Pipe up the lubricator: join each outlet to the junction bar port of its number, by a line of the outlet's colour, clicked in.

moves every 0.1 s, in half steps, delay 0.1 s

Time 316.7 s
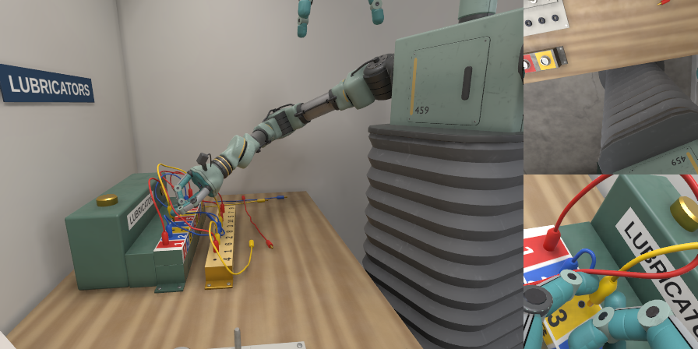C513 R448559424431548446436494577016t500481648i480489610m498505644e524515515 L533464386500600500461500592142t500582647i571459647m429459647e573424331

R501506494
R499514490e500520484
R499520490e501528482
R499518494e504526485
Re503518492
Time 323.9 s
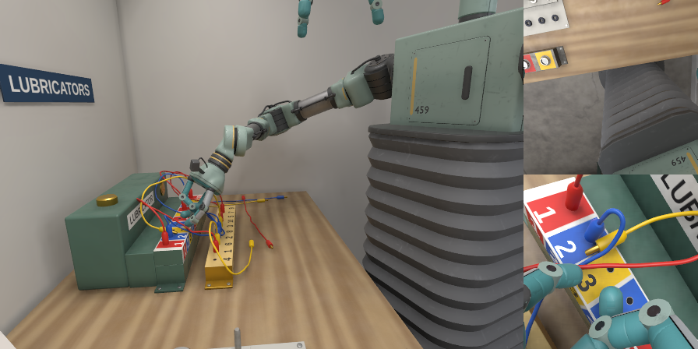C513 R455565427445574462441498581025t500465647i482490595m505498635e521512512 L533464386500600500461500592142t500582647i571459647m429459647e573424331

R526482510
R521482507
R515484506
hold
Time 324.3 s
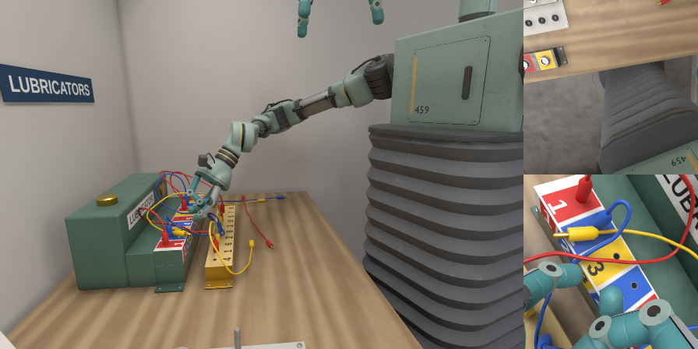C513 R459563429445574462441498581025t500465647i482490595m505498635e522511514 L533464386500600500461500592142t500582647i571459647m429459647e573424331

R506494501
R504496499
hold
hold
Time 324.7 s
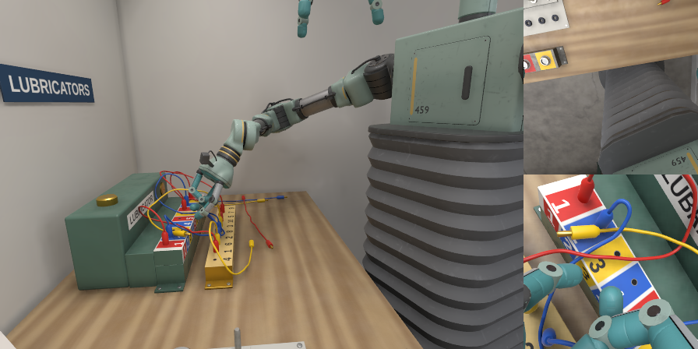C513 R459562429445574462441498581025t500465647i482490595m505498635e522510515 L533464386500600500461500592142t500582647i571459647m429459647e573424331

Rt500468500i532518548m473515512
Rt500471499i540522551m473515511
Rt500478499
Rt500493499
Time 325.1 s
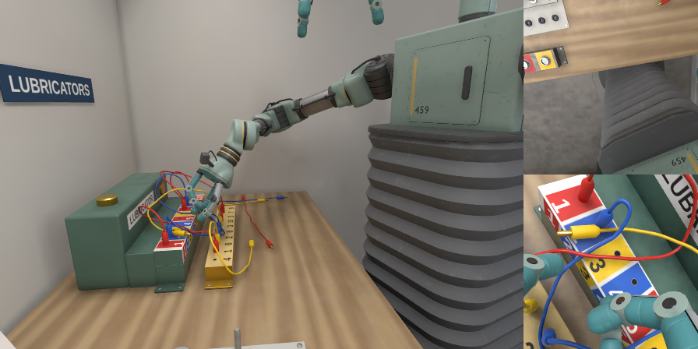C513 R460562429445574462441498581032t500442648i500500634m488507644e522510515 L533464386500600500461500592142t500582647i571459647m429459647e573424331

Rm497502501
hold
Rt500502500i501501501
Rt500507500
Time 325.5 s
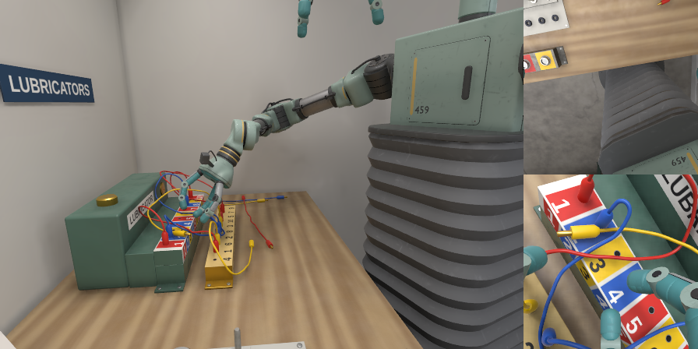C513 R459562429445574462441498581060t500435647i521512646m478513647e522510515 L533464386500600500461500592142t500582647i571459647m429459647e573424331

Rt500512500
Rt500515500
Rt500513500
Rt500511500
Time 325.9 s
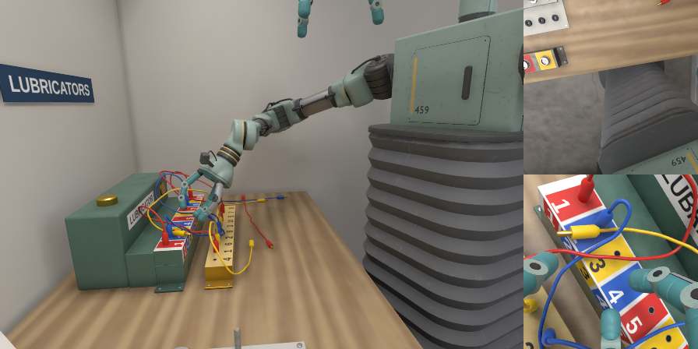C513 R459562429445574462441498581051t500450647i522513647m478513647e522510515 L533464386500600500461500592142t500582647i571459647m429459647e573424331

Rt500512500
Rt500513500
Rt500513500
Rt500507499i499500499m501499499
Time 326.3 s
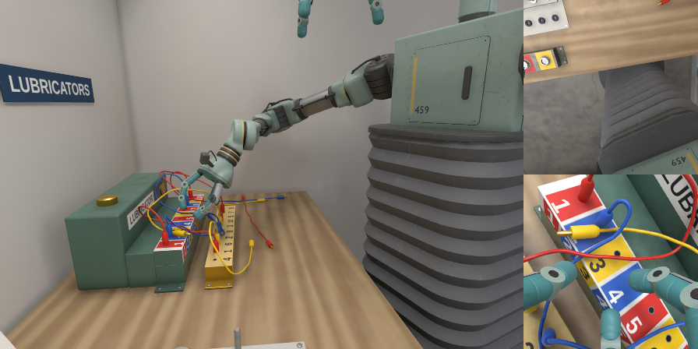C513 R459562429445574462441498581042t500463647i522513647m478513647e522510515 L533464386500600500461500592142t500582647i571459647m429459647e573424331

Rt500509497i488493495m512493495
Rt500504500i501500500m500500499
Rt500507498i493496497m506496497
Rt500515494i486492492m514492492
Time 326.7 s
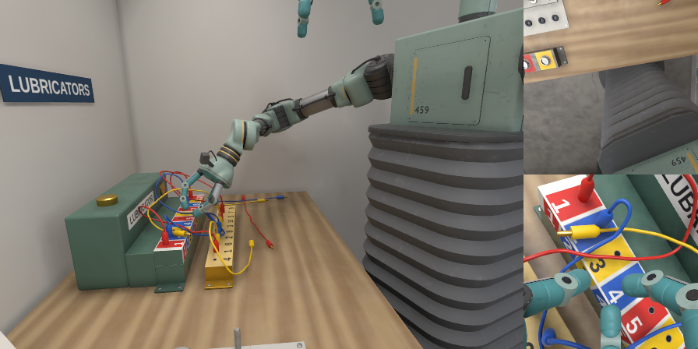C513 R459562429445574462441498581028t500474646i517510645m483510645e522510515 L533464386500600500461500592142t500582647i571459647m429459647e573424331

Rt500500501i504503502m495503502
hold
hold
Rm495503502
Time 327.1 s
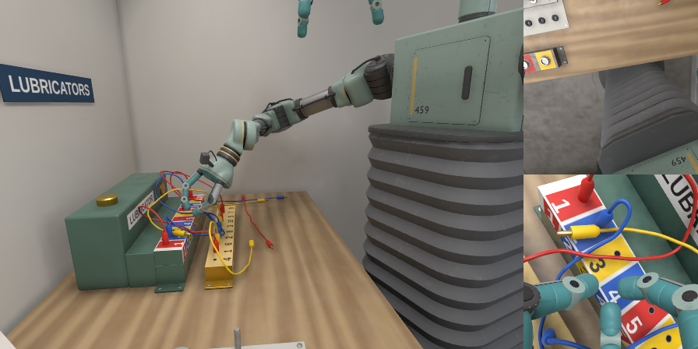C513 R459562429445574462441498581024t500478646i516510645m483509645e522510515 L533464386500600500461500592142t500582647i571459647m429459647e573424331

hold
Ri501500500
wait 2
R499486496508496499500t500503499i496498499m503498499
R495474495518490497500t500512495i485491493m514492493
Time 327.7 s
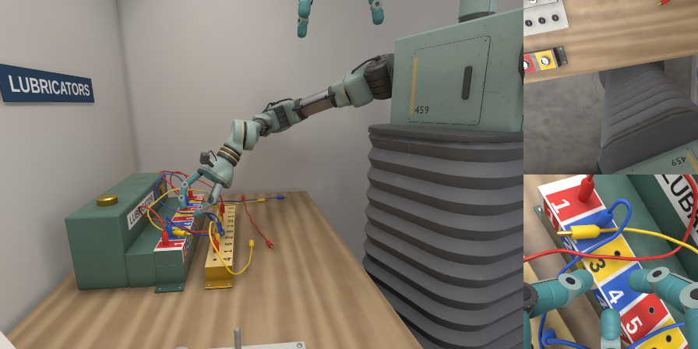C513 R459562429445574462441498581034t500475647i521512647m479512647e522510515 L533464386500600500461500592142t500582647i571459647m429459647e573424331

R490464489528482496500t500505498i495497498m505497498
R486460488534476497500t500512495i486492492m514492493
R482462484536472497500t500495503i507504504m494504504e461460451
R477466483534470499500m493504504e462462449
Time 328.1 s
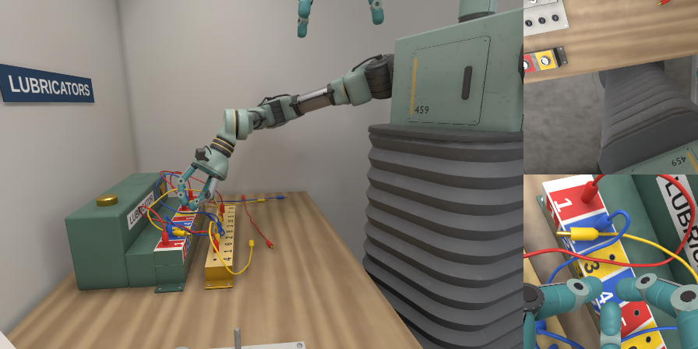C513 R457557428450581469433487573008t500486643i509505641m490506642e518506511 L533464386500600500461500592142t500582647i571459647m429459647e573424331

R475474481534466497500
R473480482532466497500
R471486482532464497500
R469492480530464498500
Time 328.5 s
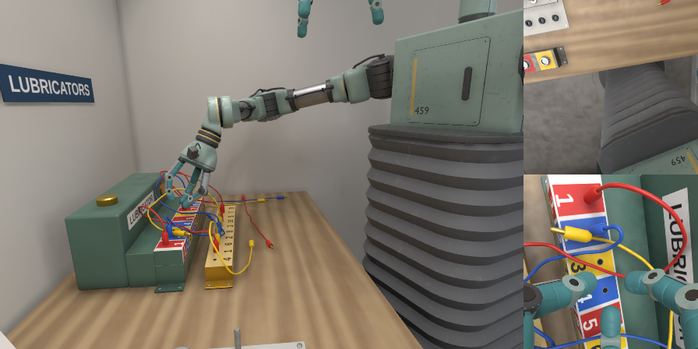C513 R452553425459588477419475553027t500478647i519511647m481511646e511499500 L533464386500600500461500592142t500582647i571459647m429459647e573424331

R469498480530462498500
R469502480528462498500
R471508480528462496500
R471514482525462494500
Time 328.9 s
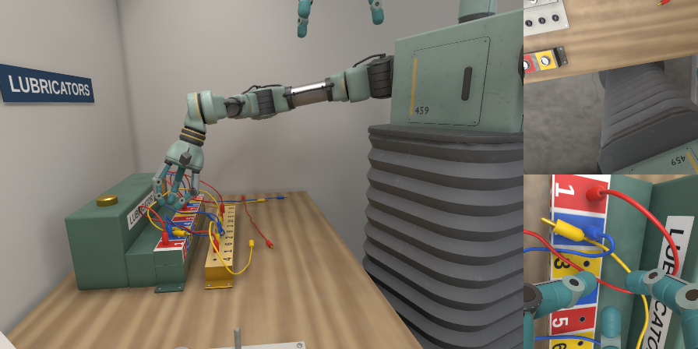C513 R447554423464592483410471532028t500478647i519511647m481511646e508498493 L533464386500600500461500592142t500582647i571459647m429459647e573424331

R473522484525462492500
R476532487525464490500
R480542489526472484500
R485548492523482478500
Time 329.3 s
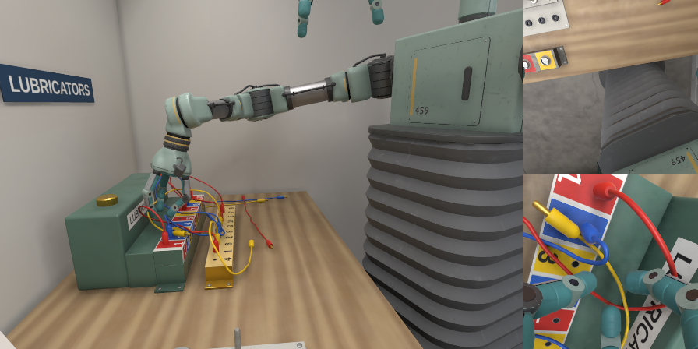C513 R442560420474596491403474505028t500478647i519511647m481511646e504499478 L533464386500600500461500592142t500582647i571459647m429459647e573424331

R491544495521492479500
R497534496516496484500
R502518498
R504506499503500495500
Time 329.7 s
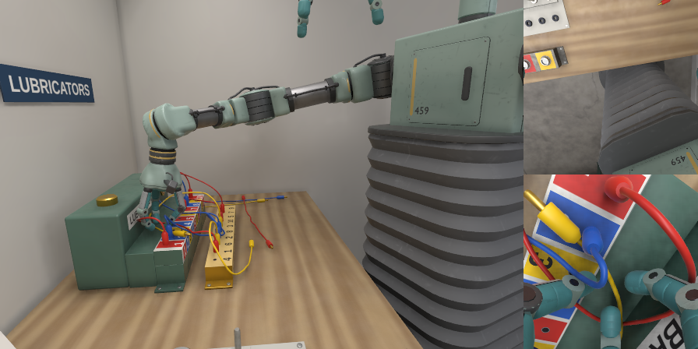C513 R440566420485599499401485499028t500478647i519511647m481511646e503500467 L533464386500600500461500592142t500582647i571459647m429459647e573424331

hold
hold
hold
R498498502500508502500t500504500i497498500m503498500
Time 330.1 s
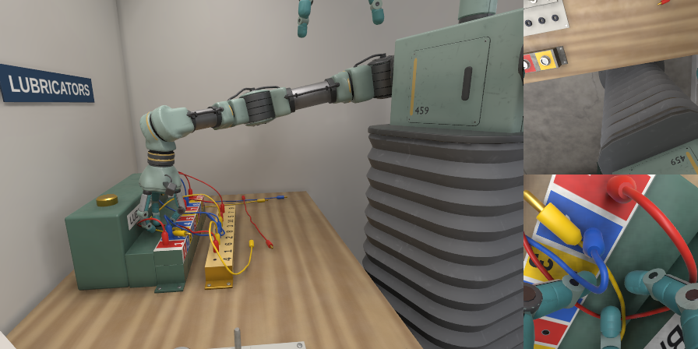C513 R440567420486599500401486499028t500478647i519511647m481511646e503500464 L533464386500600500461500592142t500582647i571459647m429459647e573424332

R493500505500516502500t500508497i489494495m510494496
R489504506500520500500t500503500i497498500m502499500
R491506505500518500500t500509496i489494494m511494494
R496510503500512500500t500517491i480489487m520489487
